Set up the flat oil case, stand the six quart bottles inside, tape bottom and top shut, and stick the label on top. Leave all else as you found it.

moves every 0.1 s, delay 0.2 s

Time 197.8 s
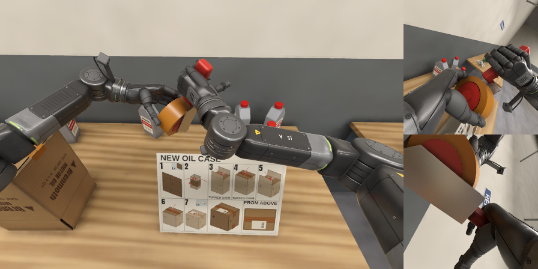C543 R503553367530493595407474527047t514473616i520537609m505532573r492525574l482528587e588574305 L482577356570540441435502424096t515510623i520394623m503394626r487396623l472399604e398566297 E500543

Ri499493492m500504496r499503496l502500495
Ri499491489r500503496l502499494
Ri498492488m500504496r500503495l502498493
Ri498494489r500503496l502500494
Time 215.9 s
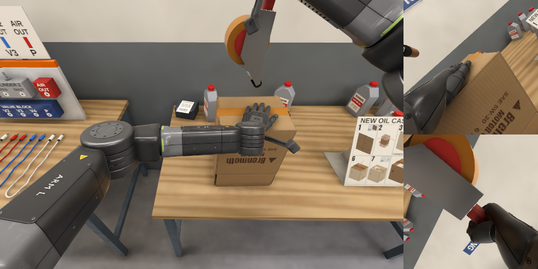C543 R554512387589522541456514589000t521560607i520539576m505539565r490533562l478533561e583525306 L551608367516591538465541416030t556396574i527356597m504346601r482355597l461379588e456567312 E500543

R438517497500500492500 L499506498l499498497
R440520498500500492500 L499506498i500502502m501502502
R440524498500500493500e446506501 L499506498497500501500i500501501m501502503r500502502l499499497
R442526497500500493500e448506497 Lm501503503l499499497
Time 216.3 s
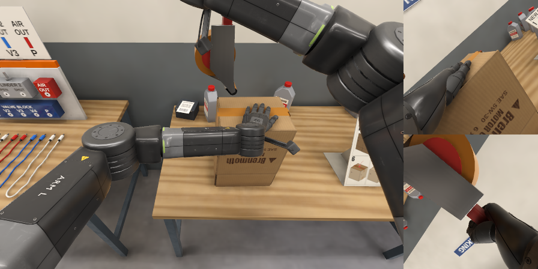C543 R530517386591511541458518589000t521560607i520539576m505539565r490533562l478533561e564525311 L551609367516591539465542416031t556396574i527355596m504345600r482354596l460378586e457568312 E500543

R448530497500499493500e451510497 Li500502502m501503504r500503503l499499497
R458533497499499494500 Li500503503m501503503l499499497
R470540498499499495500 Lm501504505r500503504l499500497
R481543499500500495500 Li500503503l499499496
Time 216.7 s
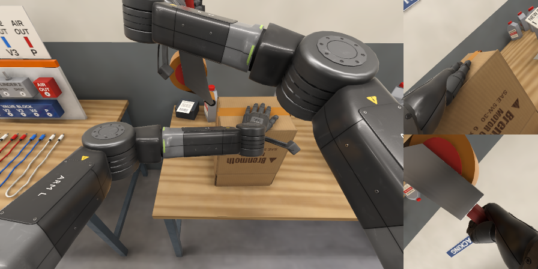C543 R509528386591501541460523589000t521560607i520539576m505539565r490533562l478533561e545528310 L551609367515591538465541416032t556396574i527355594m504344599r482354595l460377585e457568312 E500543

R488546499500500495500 Lt500500501m500505506r500504505
R491543499500500495500 Ll500500501
R493534498500499496500 Li500503504l501501503
R495523498 Lt501501501i500502503m500505506
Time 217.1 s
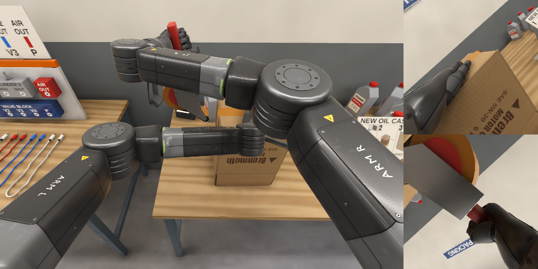C543 R502544386591493541462526589000t521560607i520539576m505539565r490533562l478533561e536537310 L551609367516591538465542416031t556396574i527355595m504345600r482354596l459376582e457568312 E500543

R498510499499500500500 Lt500501501i500504504m500506506r500505505
Li500504505
R501499499 Lt499500501i500504505m500506507r500505505
Li500504505m500506507r500505505
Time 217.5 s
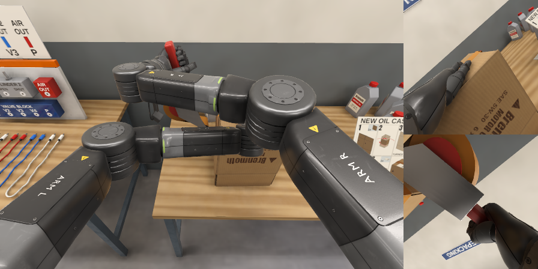C543 R500553386591490541463527589000t521560607i520539576m505539565r490533562l478533561e534543311 L551609367516591539465542416031t556396574i527356595m504345600r482354596l460377585e457568312 E500543

Lm500507507r500505506
Lm500507507r500505506
Lt501500500i500504505
R503498500 Lm500507507
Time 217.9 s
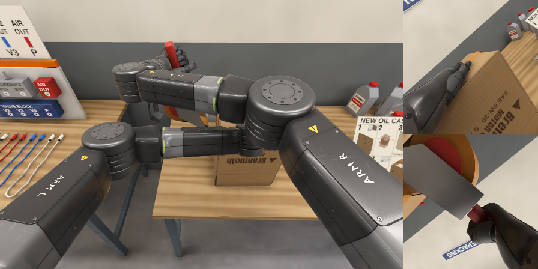C543 R500553386591490541463527589000t521560607i520539576m505539565r490533562l478533561e533543311 L551609367516591539465542416031t556396575i527356596m504346601r482355597l460377585e457568312 E500543

R503498500500500500500 Lt499500500
R503498500 Lt498499500m500507508
Lt499500500i499505504
hold
R501499499 Li499504504
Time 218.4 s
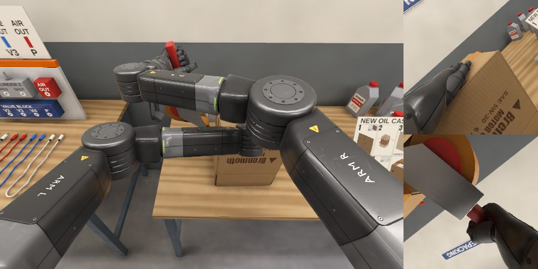C543 R500553386591490541463527589000t521560607i520539576m505539565r490533562l478533561e534543311 L551609367516591539465542417030t555396575i527356597m504346601r483355598l460377585e457568312 E500543

R502499499 Li499505505
R505501499500502501500
R509503500500504501500
R515503501500504501500 Lr499504504
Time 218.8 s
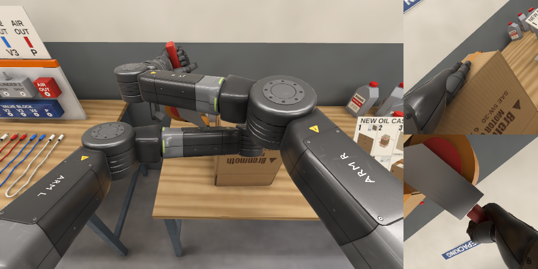C543 R500553386590490541463528589000t521560607i520539576m505539565r490533562l478533561e534544311 L551609367516591539465542417030t555396575i527357597m504346602r483355598l460377585e457568312 E500543

R518501501500503501500 Li499505506
R522498500
R522495499
R522494499 Li500504504
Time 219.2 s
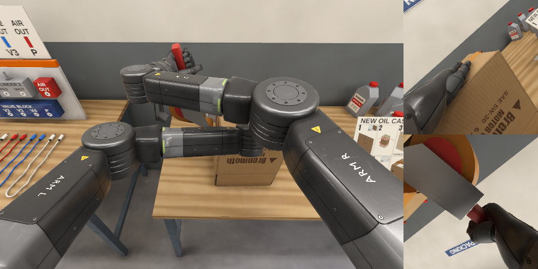C543 R505554386592490537467527590000t521560607i520539576m505539565r490533562l478533561e536544312 L552609367516591539465542417030t555396575i527357597m504346602r482355598l460377585e457568312 E500543

R520493499
R516492500499501500500 Lm500507507
R512490500
R510489500500501498500
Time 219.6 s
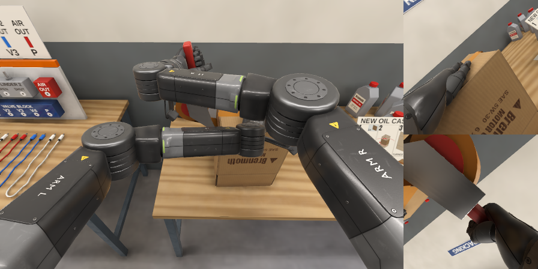C543 R512554386593492537466526590000t521560607i520539576m505539565r490533562l478533561e544544313 L552609367516591539464542417030t555396575i527357597m505347602r483356598l460377585e457568312 E500543

R508490500500500497500 Lm499507507
R507492500 Li498504505
hold
Lr498503503
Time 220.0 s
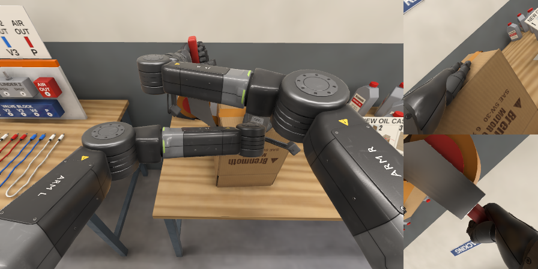C543 R514551386593496536466525591000t521560607i520539576m505539565r490533562l478533561e547542314 L552609367516591539464542417030t555396575i527357597m505347602r483356598l460377585e457568312 E500543

Lm499507507
Li498504504
R506495500500500496500
R508490499500500497500 Lm499507508
R511482498500499498500
R513476496500499499500
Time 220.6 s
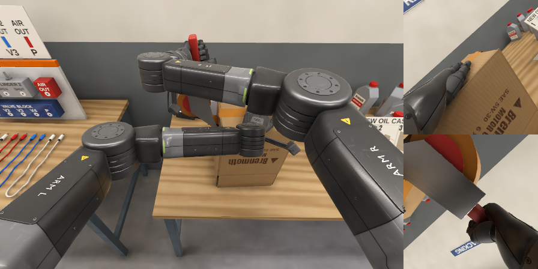C543 R514550386593496537465525591000t521560607i520539576m505539565r490533562l478533561e547542314 L552609367516591539464542417030t555396575i527357597m505347602r483355598l460377585e457568312 E500543

R515473496499499500500
R517474496499499501500 Lm498507507
R520479497500499502500
R523488498500500505500 Lr498503503
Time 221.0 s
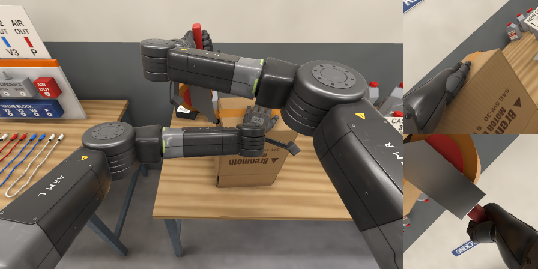C543 R517543385593500538463523590000t521560607i520539576m505539565r490533562l478533561e551538314 L552609366516591539464542417030t555396575i527357597m505346602r483355598l460377585e457568312 E500543

R526495500500500507500
R526499500499500508500e527499499
R526501500499500509500 Lm498508508r498503504
R525502500499500510500
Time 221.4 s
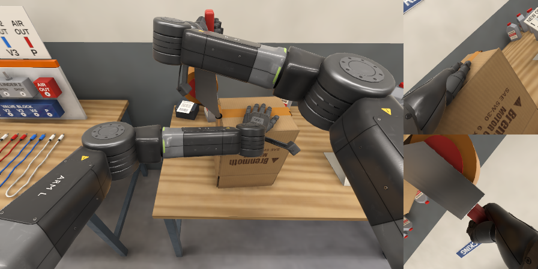C543 R524538385592510539460518590000t521560607i520539576m505539565r490533562l478533561e559536314 L552609367516591539464542417030t555396575i526357597m504346602r482355597l460377585e457568313 E500543

R525504500500500510500
R525505500500500511500 Lr499502503
R525506500499500511500 Lm499507508r500502502
R524507500499500512500 Lr500501502
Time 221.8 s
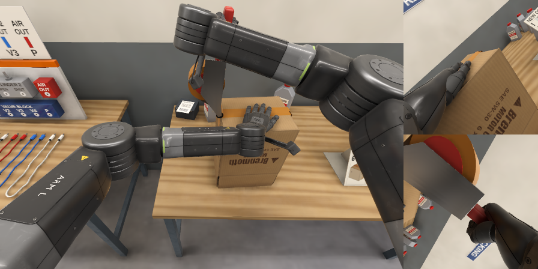C543 R532539385589524538458512590000t521560607i520539576m505539565r490533562l478533561e568537313 L552609367516591539464542417030t555396575i526357597m504347602r481355598l460377585e457568313 E500543

R523508499500499512500 Li500504505r500502502
R522510499500499512500 Lm499507507
R521510499500500512500 Lt501500500m499508508r500501502
R521510500500500512500 Li500503504r500502502
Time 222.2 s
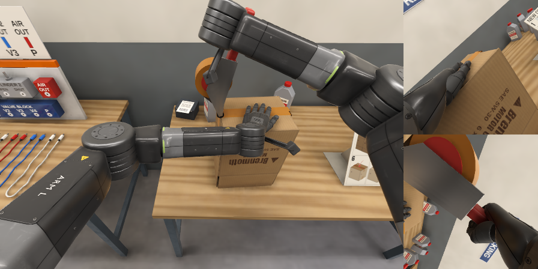C543 R541542385584539538456505590000t521560607i520539576m505539565r490533562l478533561e578540312 L552609367516591539464542417030t555396575i526356597m504346602r481355597l460377585e457568313 E500543

R521509500500500510500 L497506500i500503503r501502502
R522508500500500509500e524508491
R522507500500500507500e522506491 Li499504505r501503503
R522506500500500506500e522506490 Li499503503
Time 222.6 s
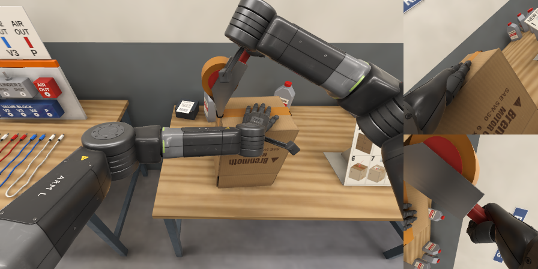C543 R549547385576552539456498590000t521560607i520539576m505539565r490533562l478533561e588545309 L551609367516591539464542417030t556396575i527356597m504346601r482355597l460377585e457568313 E500543

R521507500500500505500 L498502498
R521506500500500505500 L499496496496498501500
R521506500500500504500 L500490492
R523506499500500504500 L501486486497498501500i500502501m499506505r500500501
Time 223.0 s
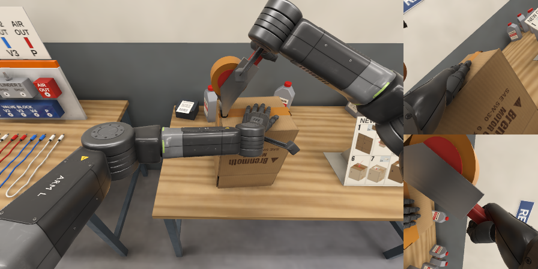C543 R557550385571559539456494590000t521560607i520539576m505539565r490533562l478533561e595548306 L551608367516591539464542417029t556396575i526357598m504347602r482356598l460377585e456568313 E500543

R524506499500500504500 L500487477r500498498
R526506499500500504500 L500490466i501497496m500503502e499496501
R527506499501500504500 L499495460m501494495e499500500
R528506499501500504500 L499498458i501495495m501493493e499500500
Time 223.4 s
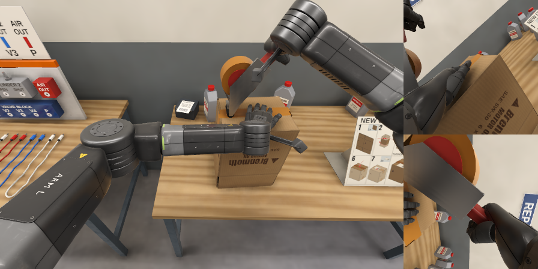C543 R566553385566565538457491590000t521560607i520539576m505539565r490533562l478533561e603551301 L552604362515592537466540415023t556396575i526363604m503354609r483356599l460377585e457566312 E500543

R529507500500500503500 L499503464m501494494
R531507501500500503500 L499507474i500496496
R533506501500500503500 L499511486i500497496
R534507500501500503500 L499514494i500497496e501519495
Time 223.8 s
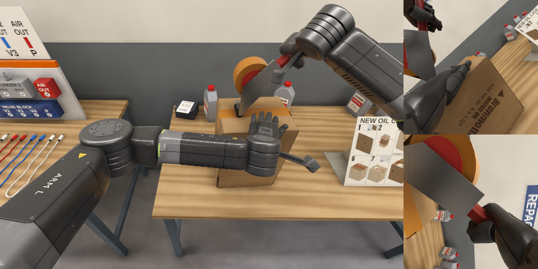C543 R576556385561569538458487590000t521560607i520539576m505539565r490533562l478533561e610553296 L552604347515592537466540415028t556396575i527359600m504348603r483355598l460377585e456566313 E500543

R535506500501500503500 L499514498i500499498e501522494
R536505500501500502500 L499511499
R538504501500500501500 L499509500
R540504501500500501500 Li500502503
